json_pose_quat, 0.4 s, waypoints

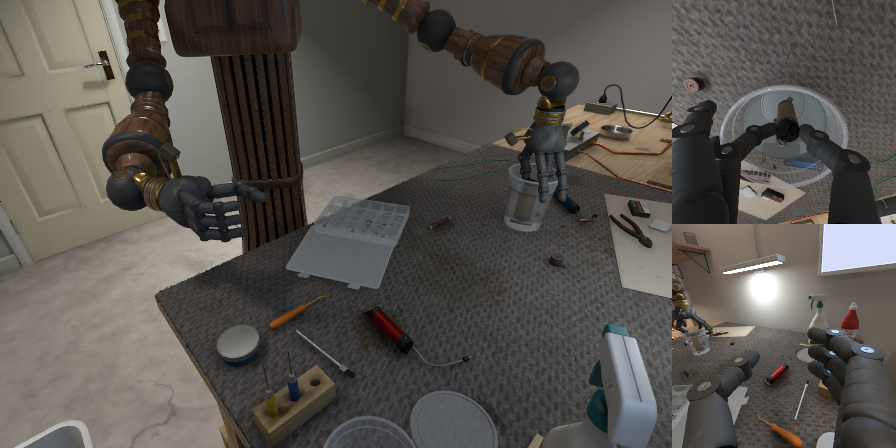R 715 88 249, 39 92 0, 92 -39 0, 56, tips 0 -38 145, 23 35 146, 0 36 146, -23 36 146. L 425 719 121, 0 1 -100, -100 -10 0, 23, tips 0 26 145, 23 -81 144, 0 -15 146, -23 -81 144. Camera 1251 217 543, -85 2 -53, 5 100 -4
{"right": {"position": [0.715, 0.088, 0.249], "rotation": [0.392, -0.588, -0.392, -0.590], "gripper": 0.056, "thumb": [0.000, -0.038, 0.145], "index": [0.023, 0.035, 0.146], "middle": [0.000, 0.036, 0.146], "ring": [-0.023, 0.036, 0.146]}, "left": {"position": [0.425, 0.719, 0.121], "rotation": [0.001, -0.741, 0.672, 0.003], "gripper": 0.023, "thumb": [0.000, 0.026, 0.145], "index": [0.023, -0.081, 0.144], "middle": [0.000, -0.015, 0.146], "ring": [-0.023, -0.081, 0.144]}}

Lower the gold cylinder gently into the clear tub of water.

{"right": {"position": [0.715, 0.089, 0.249], "middle": [0.000, 0.035, 0.146]}, "left": {"position": [0.425, 0.720, 0.120], "rotation": [0.003, -0.741, 0.671, 0.001], "gripper": 0.033, "thumb": [0.000, 0.025, 0.145], "index": [0.023, -0.102, 0.129], "middle": [0.000, -0.026, 0.147], "ring": [-0.023, -0.102, 0.130]}}
